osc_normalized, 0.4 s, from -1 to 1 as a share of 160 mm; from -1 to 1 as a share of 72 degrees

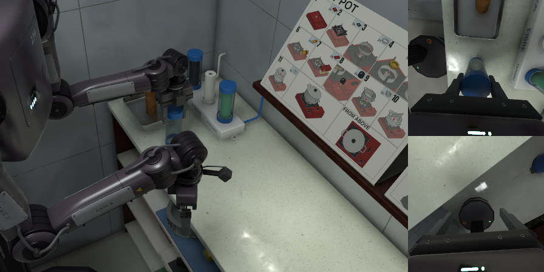R 442 -30 175, 0 0 -100, 0 -100 0, 110. L 396 398 115, 0 0 -100, 87 50 -1, 57. Base. Camera 437 -746 1082, 4 74 -67, 100 -1 5

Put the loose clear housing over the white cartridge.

[-0.001, 0.000, 0.000, 0.000, 0.000, 0.000, -1.00, 0.090, 0.119, 0.372, 0.091, -0.139, 0.153, 0.14, 0.000, 0.000, 0.000]
